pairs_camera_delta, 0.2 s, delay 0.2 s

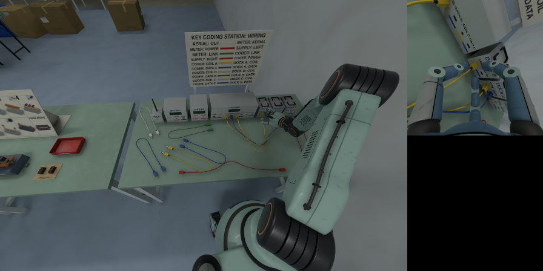R 402 -127 885, -23 -35 91, 78 -62 -5, 30, tips 0 -23 146, 20 11 147, -20 12 146. Base. Head -11 56. Camera 767, 0 -55 -83

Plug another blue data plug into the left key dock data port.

position x=-108 y=+22 z=-19 rotation rx=-1.9 ry=-5.9 rz=-10.1 grip=+1 thumb thumb_x=+0 thumb_y=+0 thumb_z=-1 index index_x=-1 index_y=+0 index_z=+0 middle middle_x=+0 middle_y=+1 middle_z=+0 | base forward=+0 left=+0 turn_left=+0.0
